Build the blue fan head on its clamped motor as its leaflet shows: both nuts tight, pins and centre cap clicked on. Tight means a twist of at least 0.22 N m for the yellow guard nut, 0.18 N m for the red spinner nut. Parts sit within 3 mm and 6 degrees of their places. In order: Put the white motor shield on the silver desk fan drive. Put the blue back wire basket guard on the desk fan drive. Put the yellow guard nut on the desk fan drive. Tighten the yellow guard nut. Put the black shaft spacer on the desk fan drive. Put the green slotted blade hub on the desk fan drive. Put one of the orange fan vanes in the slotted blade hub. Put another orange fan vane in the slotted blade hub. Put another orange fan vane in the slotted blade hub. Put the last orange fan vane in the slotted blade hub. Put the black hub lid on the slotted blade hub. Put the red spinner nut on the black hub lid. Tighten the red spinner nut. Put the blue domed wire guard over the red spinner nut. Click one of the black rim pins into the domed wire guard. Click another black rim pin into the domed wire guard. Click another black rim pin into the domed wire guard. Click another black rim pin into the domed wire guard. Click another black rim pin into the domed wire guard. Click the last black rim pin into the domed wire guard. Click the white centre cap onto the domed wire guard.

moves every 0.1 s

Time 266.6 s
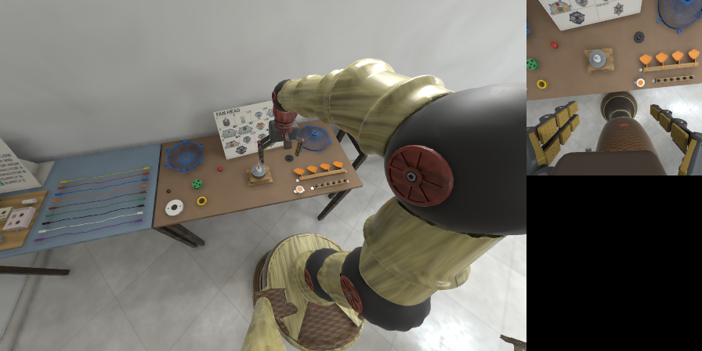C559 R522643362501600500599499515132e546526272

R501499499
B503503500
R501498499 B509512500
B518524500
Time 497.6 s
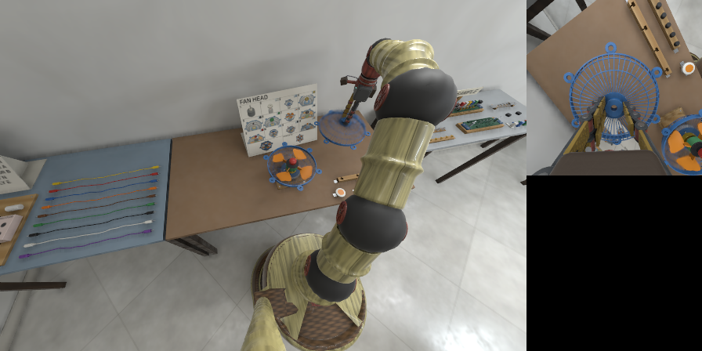C559 R602640415501600501469501405035e569546317

R446479454e473472459
R445482454e475476458
R444484454e476479458
R443487455e478482459
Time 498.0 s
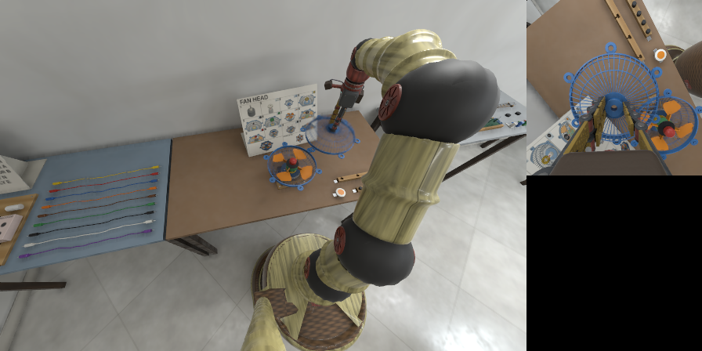C559 R581634398501600501469501405035e559535298

R442489456e480485460
R441493457e482488463
R440497457
R443504461
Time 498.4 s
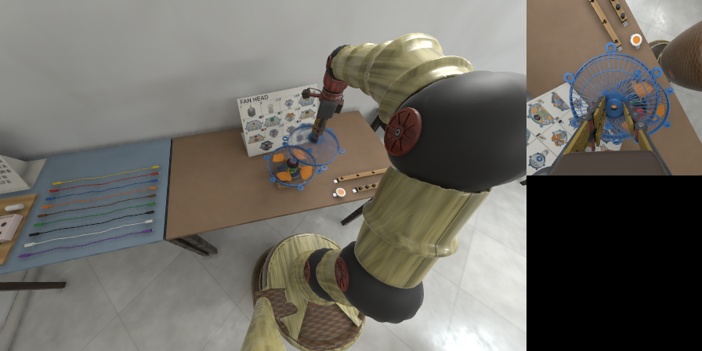C559 R561631383501600501469501405035e551529281

R447511466
R459517475
R473520485
R486519492
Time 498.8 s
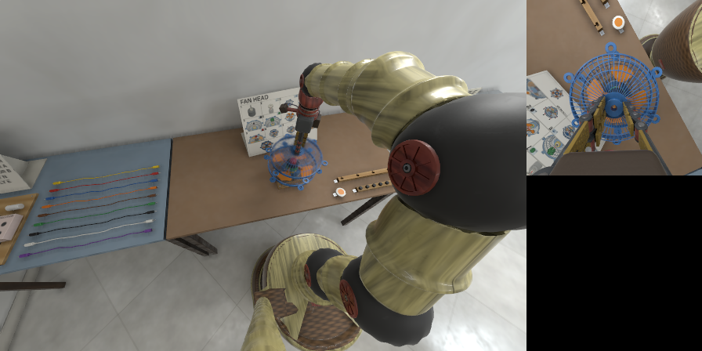C559 R541638371501600501469501405035e549528274

R494517497
R499511499
R501507499
R501503499
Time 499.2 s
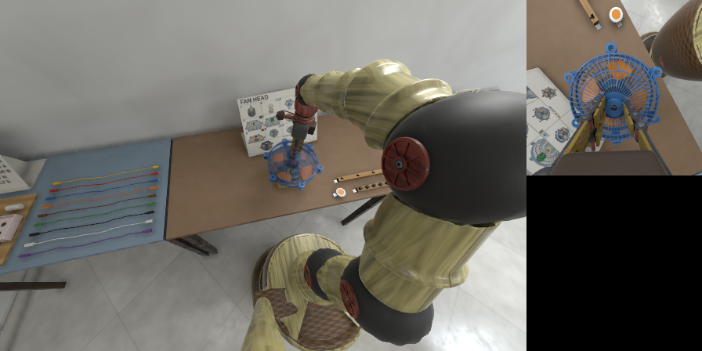C559 R539644370500600500469500405035e548529275

hold
hold
R501498499
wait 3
R502498500
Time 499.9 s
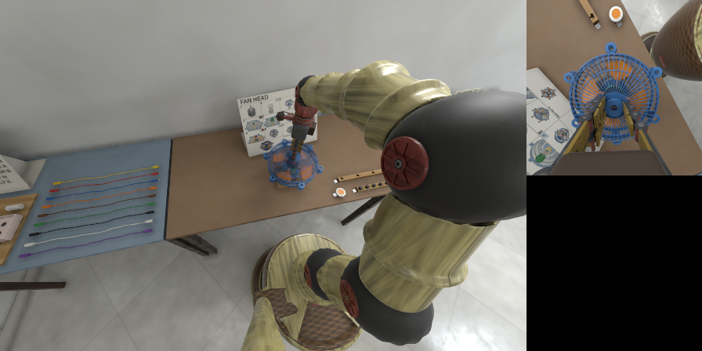C559 R539644370500600500469500405035e548529275

R503499500
hold
hold
hold
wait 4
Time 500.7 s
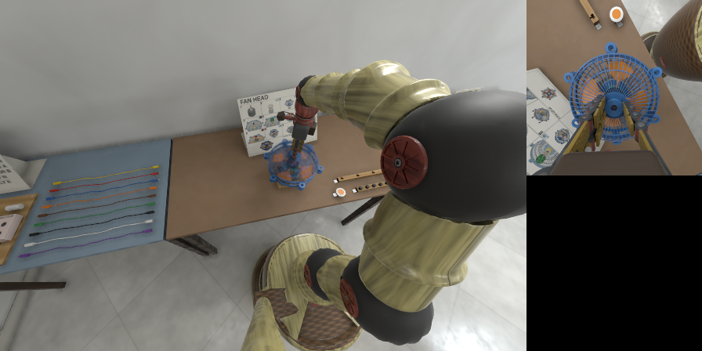C559 R540644370500600500469500405035e548529276

R502499499500501501500
R502501499501502501500
R502503498
R501503498
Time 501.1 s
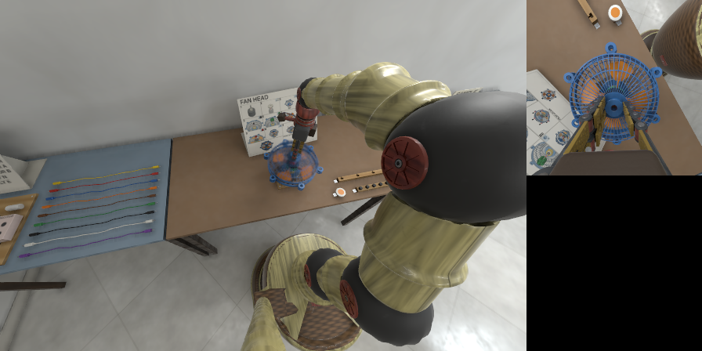C559 R540645370500600501467501406035e548529275

R501503499
R501503500
R501503500
R501503499
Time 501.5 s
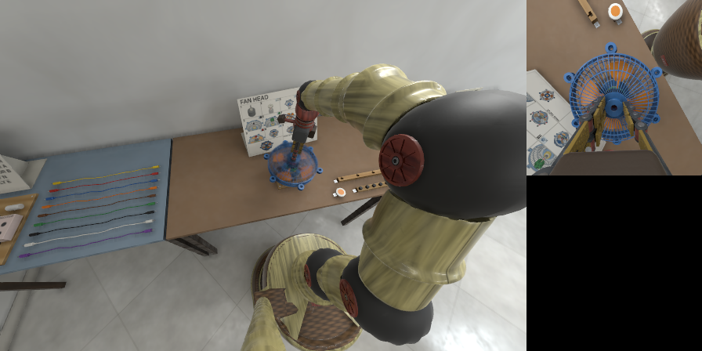C559 R540648370500600501467501406035e548530276

R501503499
R501502499
R501500499
R501499499
hold
hold
R501499499500500500512
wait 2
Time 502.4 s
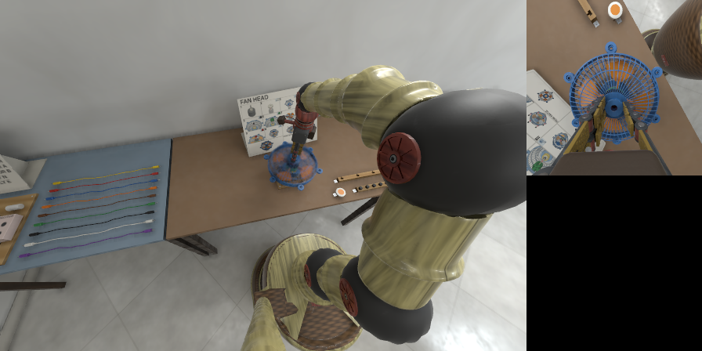C559 R540649370500600501467500406035e548530277

hold
hold
hold
hold
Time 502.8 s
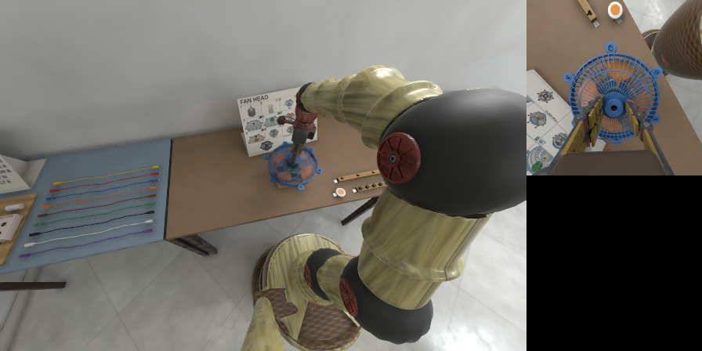C559 R540649370500600501467500406047e548530277

hold
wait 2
R501492499
R502485499500500501484
R509478497500499501500
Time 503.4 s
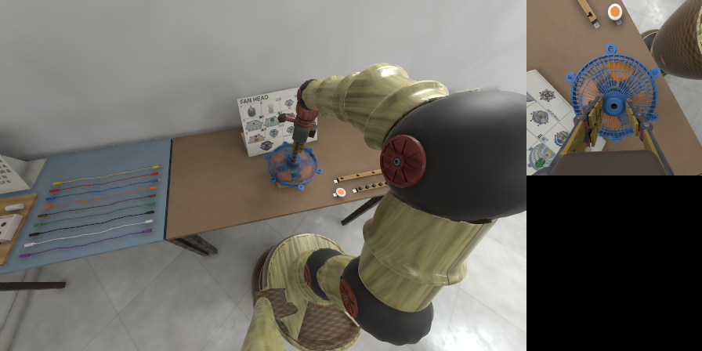C559 R540646370499600501467500406047e548530276

R521478495500497500500
R539487492500495500500
R555498489500492499500
R566509486500489499500
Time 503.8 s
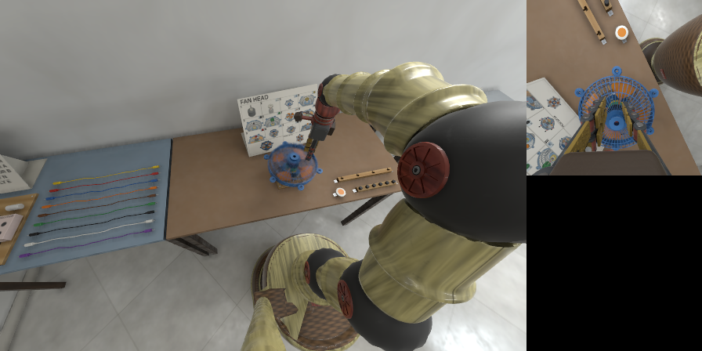C559 R557642367499600501476501403031e551529272

R570515485500487499500
R572522484500486499500
R571524485500485499500
R570527486500484498500
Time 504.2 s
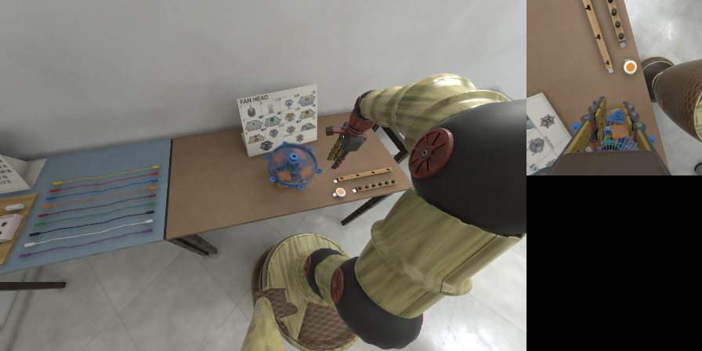C559 R584651361498600501495501400031e555530273

R568529486500485498500
R567531485500486498500
R566532486500487498500
R562535486500488497500
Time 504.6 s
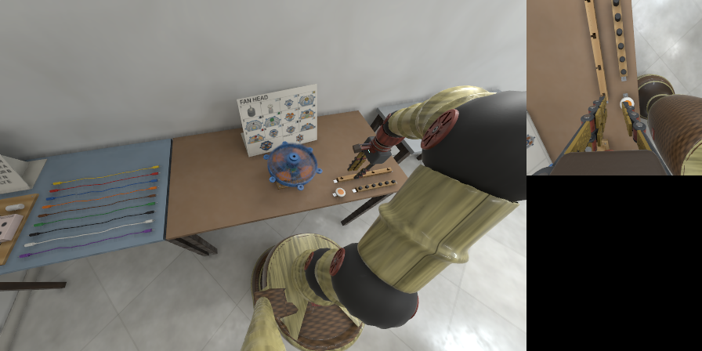C559 R610663355498600500514501401031e564533282

R556535488500491497500
R542531490500495498500
R529526493
R515520495
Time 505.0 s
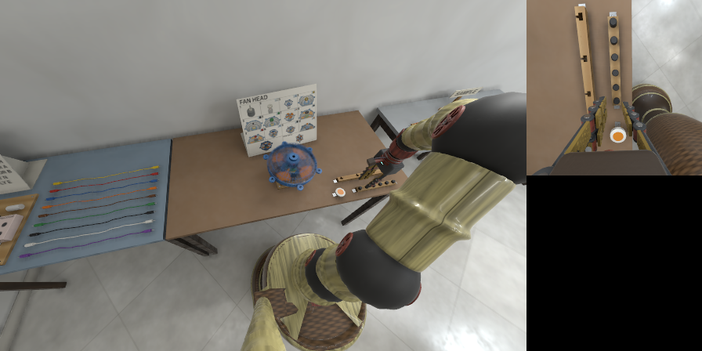C559 R626676352498600500521500402031e575539289

R507516498
R502511499
R500507499
hold
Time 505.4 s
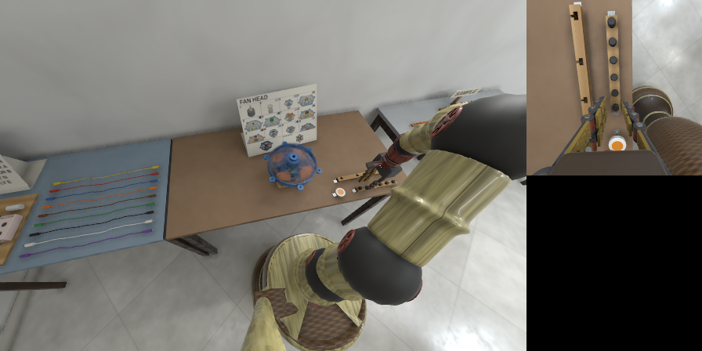C559 R627680352499600500521500402031e578541292

hold
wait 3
R499498499
R498498499
hold
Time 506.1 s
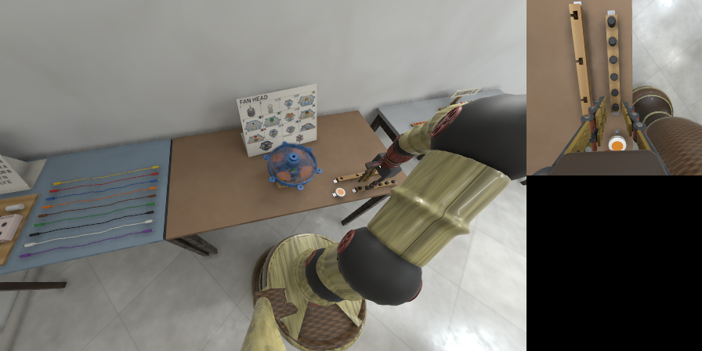C559 R627680352499600500521500402031e578541292

hold
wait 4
R498501498
R497504498
R496508497
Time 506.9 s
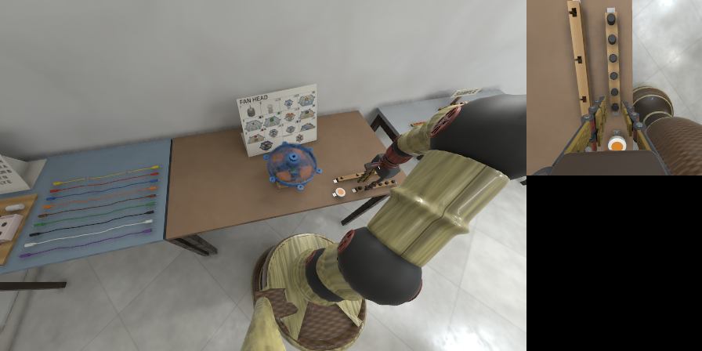C559 R626682352500600500521500402031e578541292

R497510497
R498510497
R499507498
R499504499
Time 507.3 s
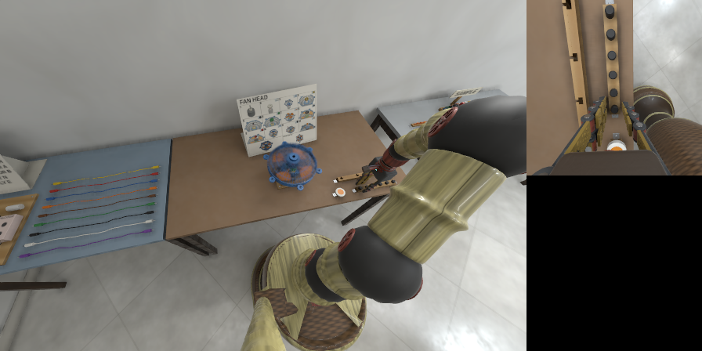C559 R626686351499600500521500402031e579542293

R499501499
R499500499
hold
R499498499500500499469
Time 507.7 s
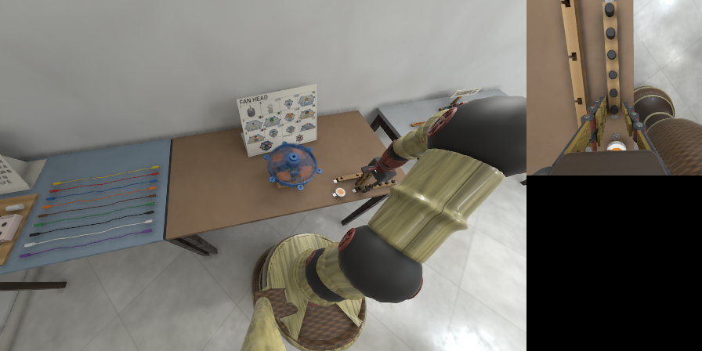C559 R626687351499600500521500402031e579543294

hold
hold
hold
hold
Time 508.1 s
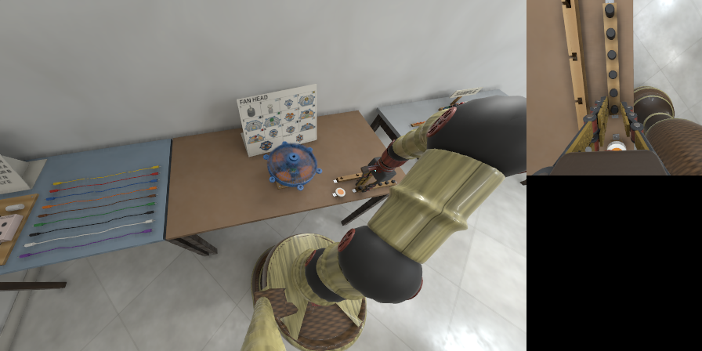C559 R626686351500600500521500402022e579543294

hold
hold
hold
hold
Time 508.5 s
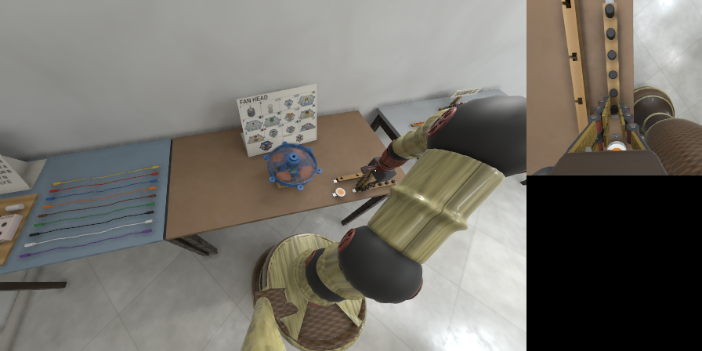C559 R626686351500600500521500402015e579543294

hold
hold
hold
R500492499
R498485500
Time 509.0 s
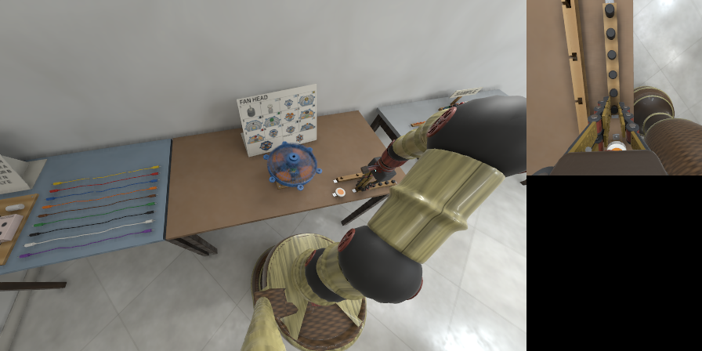C559 R626686351500600500521500402015e579542293

R493476503
R485471508500499500500
R472466517
R460463525500498501500
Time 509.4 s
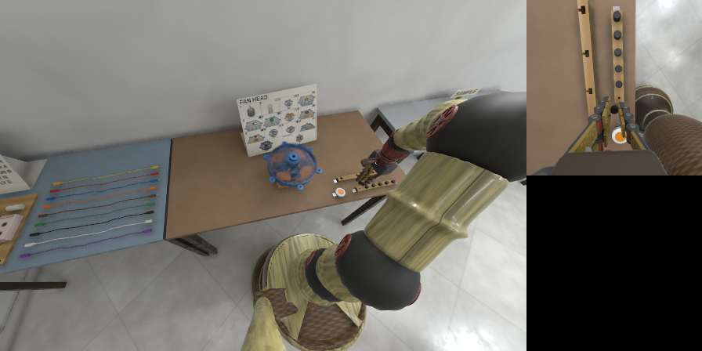C559 R620675355501600500521500402015e573538290

R450463531500497501500
R446464533500497501500
R444466534500497501500
R444468535500497502500
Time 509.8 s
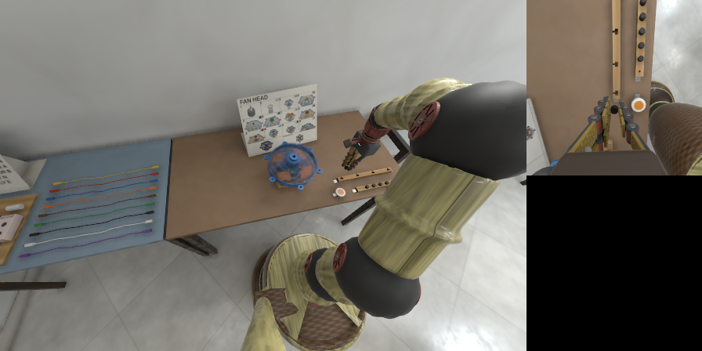C559 R600662368501600500525499403015e563535288

R443470536500497502500
R442472536
R444476535500498501500
R448482533500498501500
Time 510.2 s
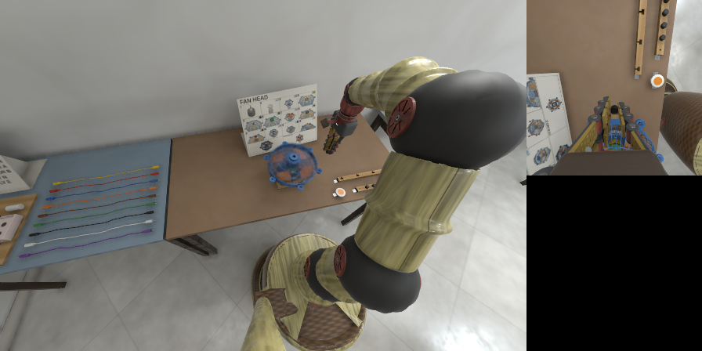C559 R578651382501600499528499404015e557534291

R457491526
R469499519
R482506511
R492510505501500501500
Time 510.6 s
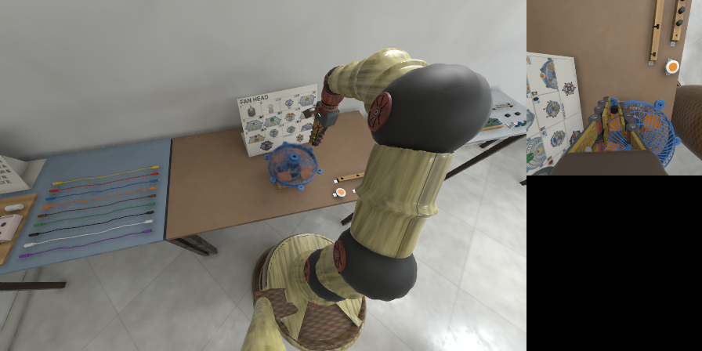C559 R565650390501600499529499404015e554535297

R498509501
R500506499
R500502499
hold
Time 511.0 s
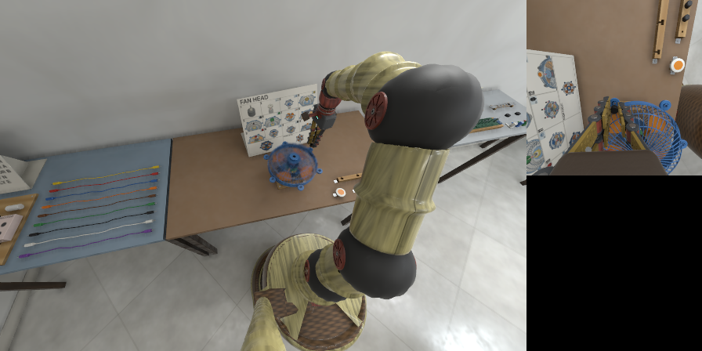C559 R564653391500600500529500404015e554536298

hold
hold
hold
hold
R501499499
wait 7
R501500498
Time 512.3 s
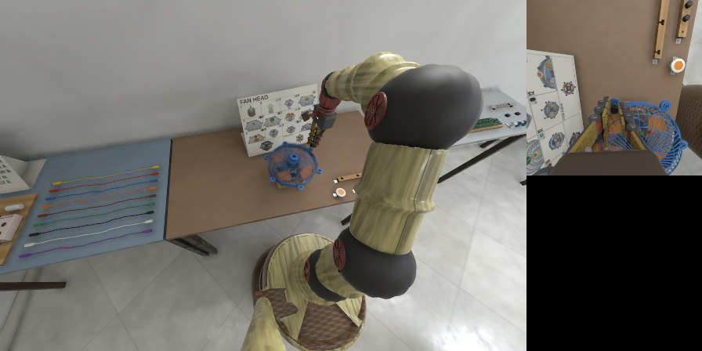C559 R564653391500600500529500404015e554536298

R501502498
R501503498
R500504499
R500504499
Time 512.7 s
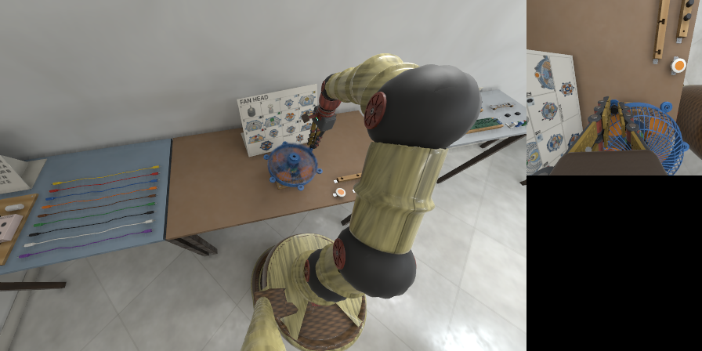C559 R565655391500600500529500404015e554536299

R500504499
R500504499
R500504499
R500504499
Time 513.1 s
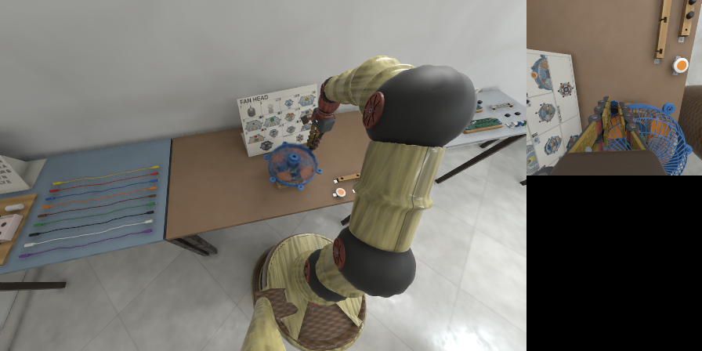C559 R564657391500600500529500404015e554537299

R501504499
R501505499
R501505499
R501506499
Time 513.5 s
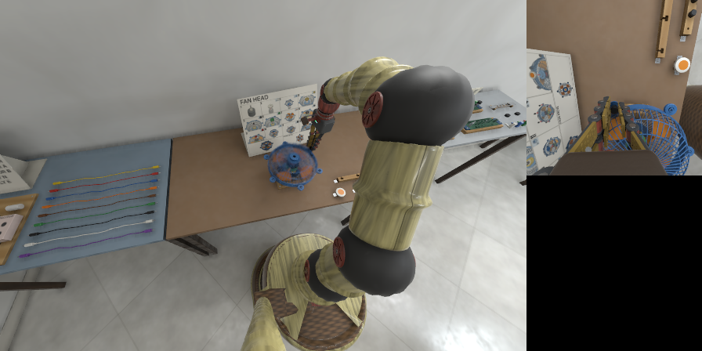C559 R565658391500600500529500404015e555537301

R501508499
R501509499
R501509499
hold
R501505499
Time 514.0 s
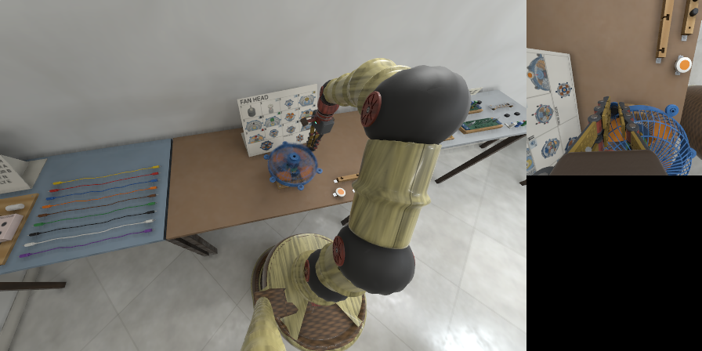C559 R565660392500600500529500404015e555538302

R501503499
R501501499
R501499499
R501498498
hold
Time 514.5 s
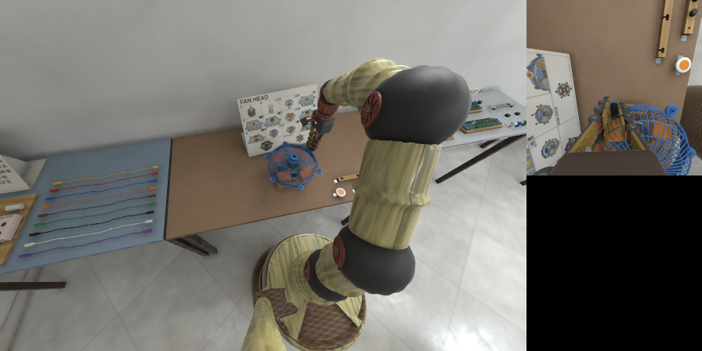C559 R564659391500600499529499404015e555538301

hold
R501498499500500500510
R501498499500500500508
hold
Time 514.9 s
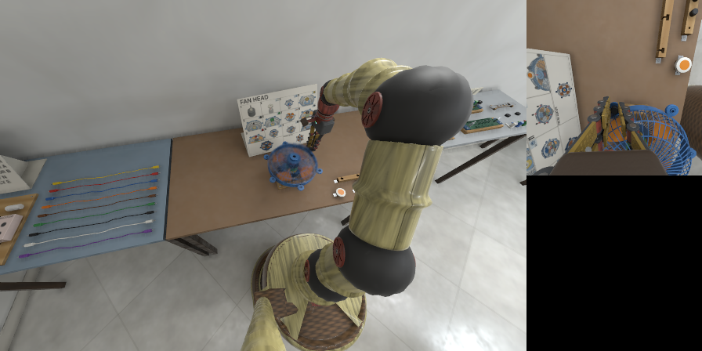C559 R565659391500600500529500404016e555538300

hold
hold
hold
hold
hold
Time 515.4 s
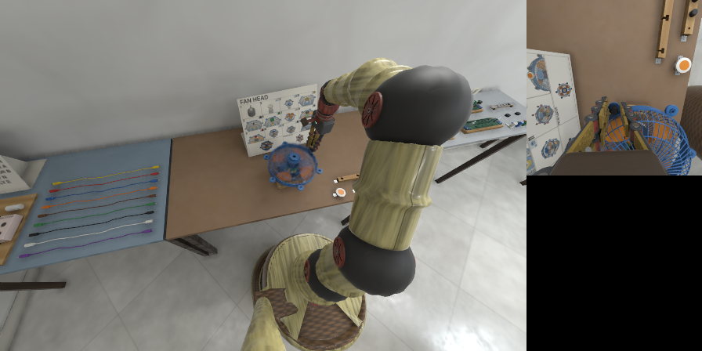C559 R565659391500600500529500404023e555538300

R500493499
R501486498
R503479497
R508477494500500500508
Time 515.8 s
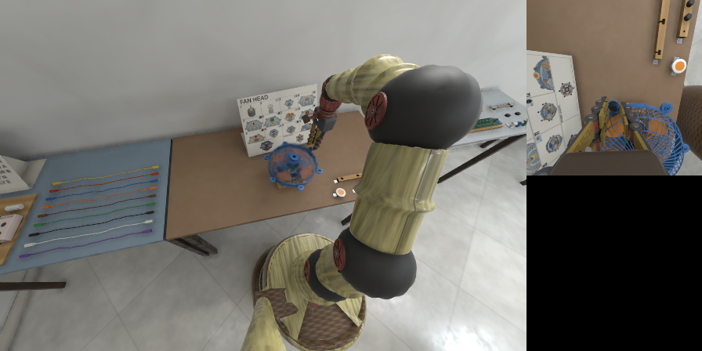C559 R565654390500600500529500404023e555536298

R520482488
R534491481500501500500
R547503473500502500500
R555509469500502500500
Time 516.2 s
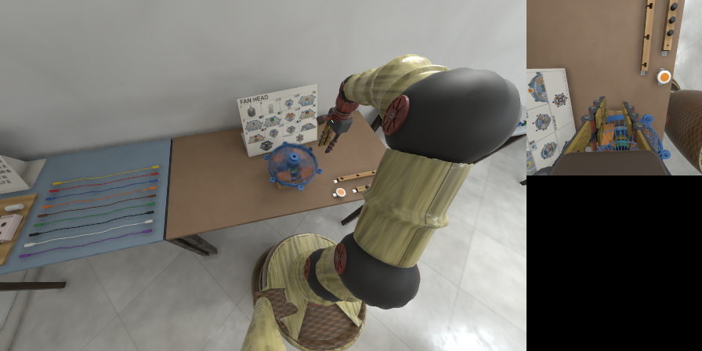C559 R580652382500600500528500404031e557534292

R559515466499502500500
R559517467500503499500
R559520467500503499500
R558522467500503499500
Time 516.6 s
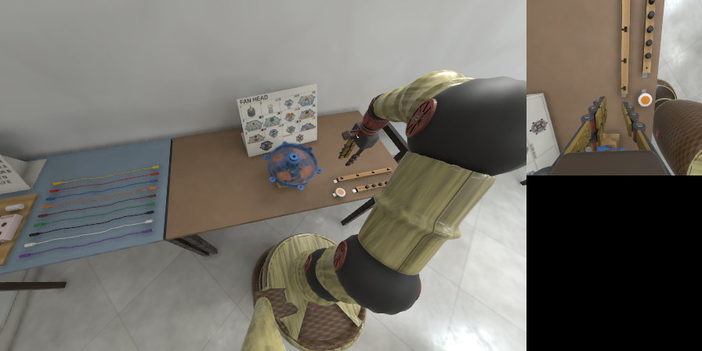C559 R600659371499600501525501403031e564535289

R557524467499503499500
R555525468
R551526471500502498500
R544526474
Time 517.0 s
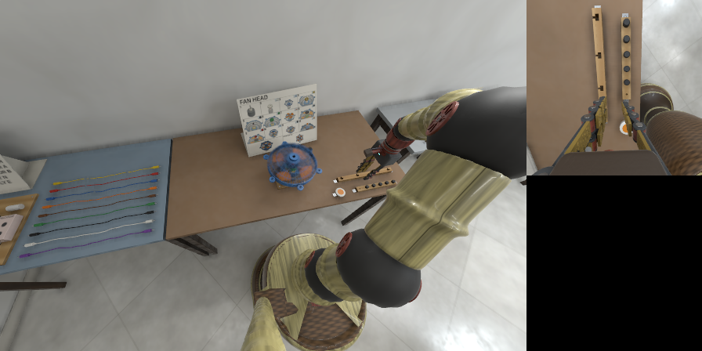C559 R624671358498600500521501402031e573538290

R533521480
R522517486
R512514492
R505513496
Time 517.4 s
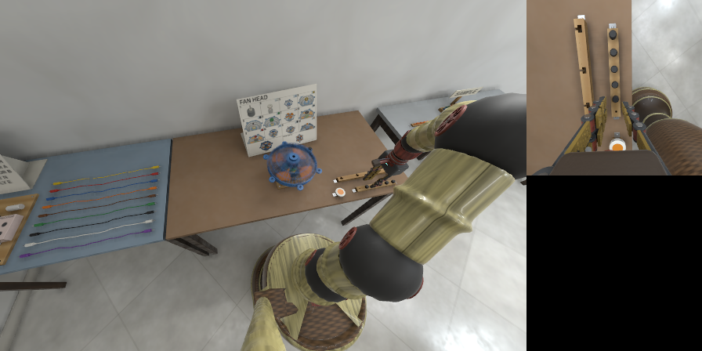C559 R632678353499600500521500402031e579541292

R502508499
R500505499
hold
R499500498
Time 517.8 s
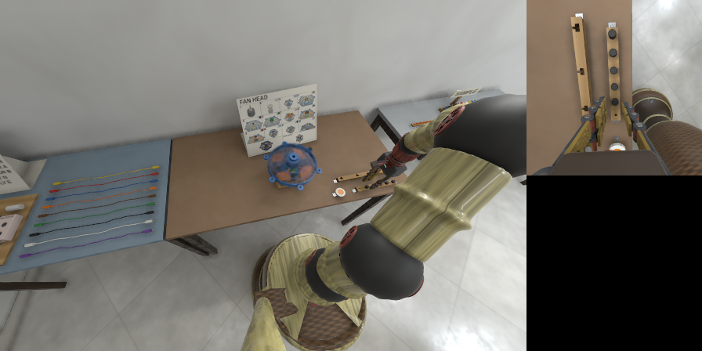C559 R632680353500600500521500402031e581542293

hold
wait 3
R498498499
hold
hold
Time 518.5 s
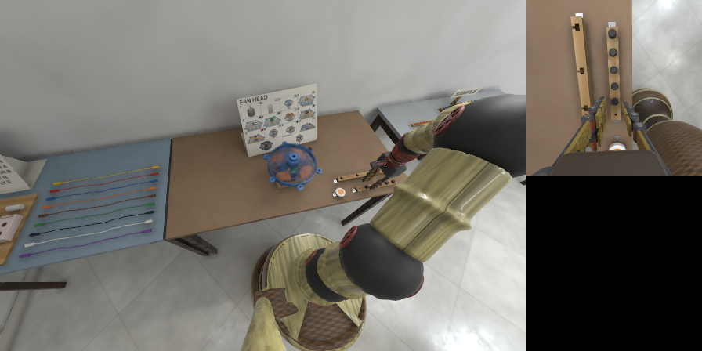C559 R632680353500600500521500402031e580542293

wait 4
R498501499
R497504498
R496508497
R497510497
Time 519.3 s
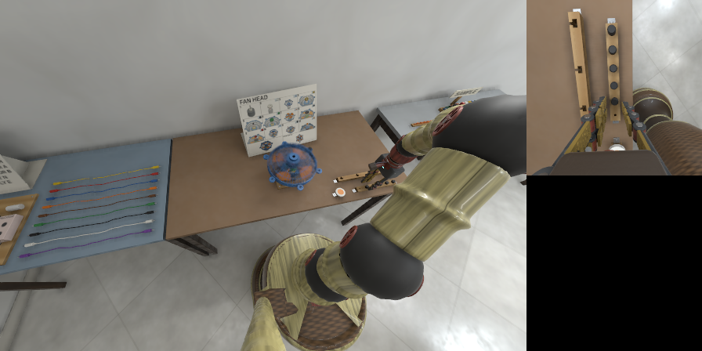C559 R631683352500600500521500402031e581542294

R498509498
R499507499
R499503499
R499502499
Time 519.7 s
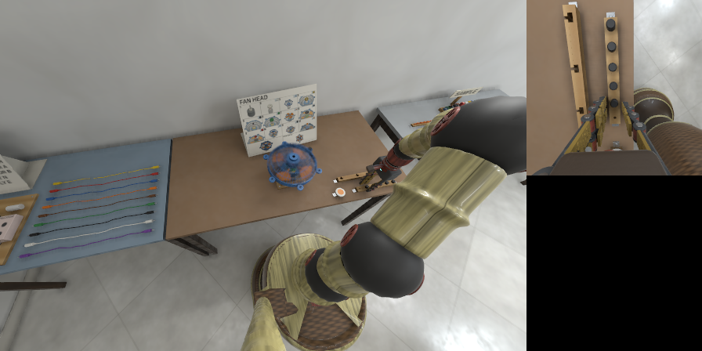C559 R631686352500600500521500402031e582544295

hold
hold
R500498499500500500469
hold
hold
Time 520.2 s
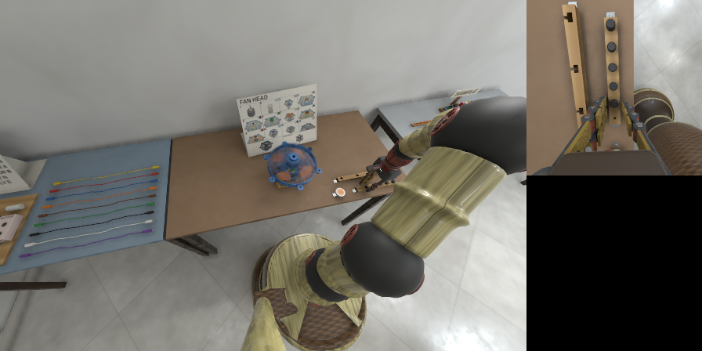C559 R631686352500600500521500402030e582544295

R499498499
hold
hold
hold
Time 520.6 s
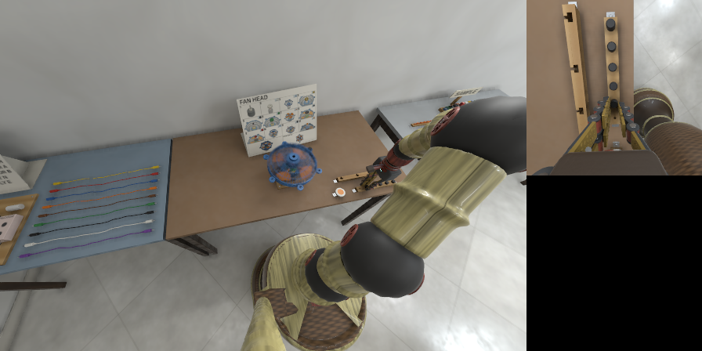C559 R631686352500600500521500402015e582544295

hold
hold
hold
hold
hold
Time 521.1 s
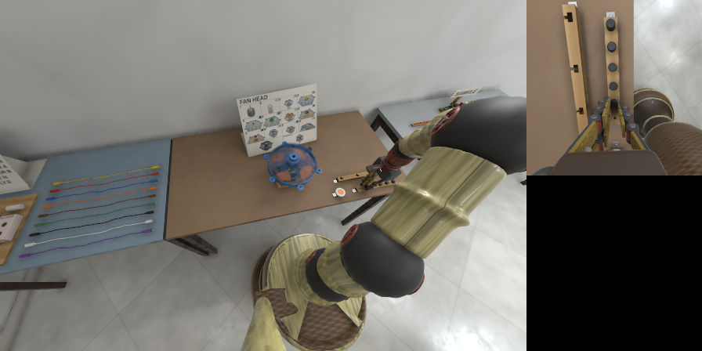C559 R631686352500600500521500402015e582544295

R499492499
R498484499500501500500
R494471502500502500500
R486462506500505500500
